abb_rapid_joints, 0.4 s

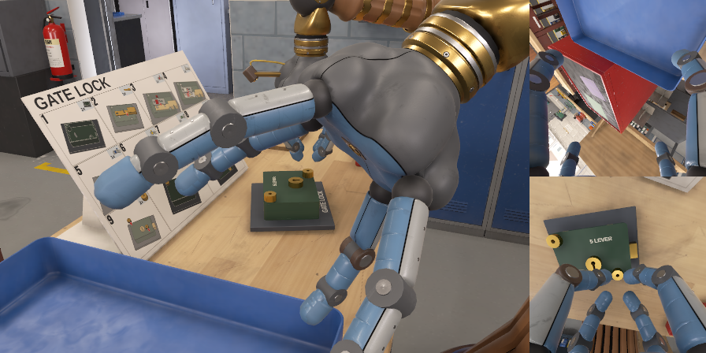R joints 13 6 -36 97 4 -102 160, 548 -70 957, 0 0 -100, -72 -69 0, 32, tips 0 -26 179, 25 0 179, 0 25 179, -25 0 179. L joints 14 -14 10 120 0 -57 14, 587 483 1089, 69 32 -64, -49 -45 -75, 195, tips 0 110 179, 110 0 179, 0 -110 179, -110 0 179. Torso joints 659. Base. Camera 541 740 1274, 10 -90 -42, -99 -10 -2
T_ROB_R: MoveAbsJ [12.8,6.3,-36.2,96.7,3.5,-101.6,160.1], vmax, fine, tool0;
T_ROB_R: g_MoveTo 31.7;
T_ROB_R: Set_thumb [0.0,-25.8,178.7];
T_ROB_R: Set_index [25.5,-0.1,178.7];
T_ROB_R: Set_middle [0.0,25.5,178.7];
T_ROB_R: Set_ring [-25.5,-0.1,178.8];
T_ROB_L: MoveAbsJ [13.6,-13.8,10.1,120.4,0.3,-56.8,14.4], vmax, fine, tool0;
T_ROB_L: g_MoveTo 195.4;
T_ROB_L: Set_thumb [0.0,109.7,178.8];
T_ROB_L: Set_index [109.8,0.0,178.8];
T_ROB_L: Set_middle [0.0,-109.8,178.8];
T_ROB_L: Set_ring [-109.8,0.0,178.8];
Set_torso [659.2];
Set_base [0.0,0.0,0.0];

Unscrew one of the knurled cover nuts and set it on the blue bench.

T_ROB_R: MoveAbsJ [12.9,6.0,-36.0,96.0,3.3,-100.5,159.8], vmax, fine, tool0;
T_ROB_R: g_MoveTo 31.4;
T_ROB_R: Set_thumb [0.0,-25.7,178.7];
T_ROB_R: Set_index [25.4,-0.1,178.5];
T_ROB_R: Set_middle [0.0,25.4,178.5];
T_ROB_R: Set_ring [-25.5,-0.1,178.5];
T_ROB_L: MoveAbsJ [13.6,-13.8,10.0,120.5,0.2,-56.9,14.5], vmax, fine, tool0;
T_ROB_L: Set_thumb [0.0,109.8,178.8];
T_ROB_L: Set_middle [0.0,-109.9,178.8];
